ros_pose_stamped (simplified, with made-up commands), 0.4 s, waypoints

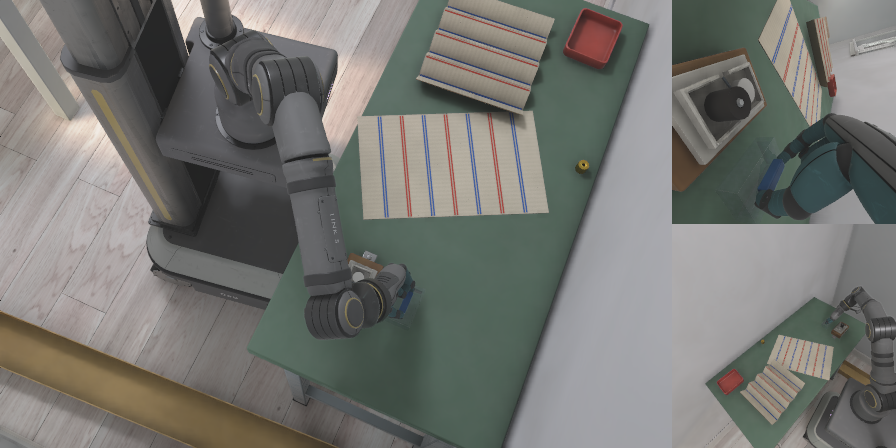R 418 -305 37, 46 -7 -89, 16 99 0, 21, tips 12 16 104, 13 61 105, 5 38 53. Base. Camera 380 -620 1150, -9 34 -94, 96 27 1
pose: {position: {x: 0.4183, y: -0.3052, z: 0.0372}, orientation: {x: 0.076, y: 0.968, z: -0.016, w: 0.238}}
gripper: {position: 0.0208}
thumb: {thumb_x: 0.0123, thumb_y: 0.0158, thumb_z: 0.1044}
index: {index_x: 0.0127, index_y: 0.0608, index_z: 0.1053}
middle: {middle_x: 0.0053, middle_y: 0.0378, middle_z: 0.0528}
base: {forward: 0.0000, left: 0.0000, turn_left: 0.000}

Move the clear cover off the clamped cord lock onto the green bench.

pose: {position: {x: 0.4189, y: -0.3052, z: 0.0434}, orientation: {x: 0.076, y: 0.968, z: -0.016, w: 0.237}}
gripper: {position: 0.0284}
thumb: {thumb_x: 0.0122, thumb_y: 0.0100, thumb_z: 0.1045}
index: {index_x: 0.0128, index_y: 0.0666, index_z: 0.1053}
middle: {middle_x: 0.0053, middle_y: 0.0373, middle_z: 0.0531}
base: {forward: 0.0000, left: -0.0002, turn_left: 0.000}
